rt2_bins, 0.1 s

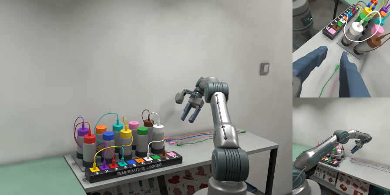R 557 -335 186, 1 66 -75, 99 9 9, 40. Base. Camera -544 979 691, 72 -66 -22, -67 -74 3

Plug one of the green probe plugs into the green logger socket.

0 132 121 113 143 130 114 142 128 128 128
